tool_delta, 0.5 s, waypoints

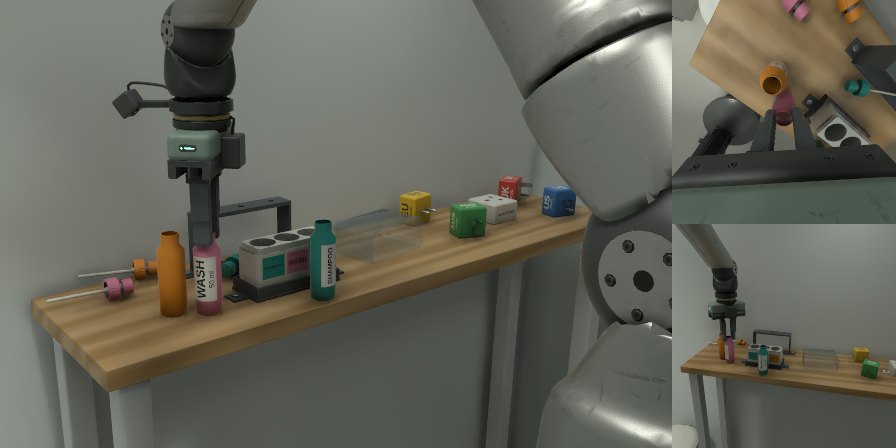R -147 242 799, 0 100 0, 10 0 99, 20. Camera 343, 0 28 96, 100 -1 0

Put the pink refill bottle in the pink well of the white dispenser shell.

R496506449500500498496
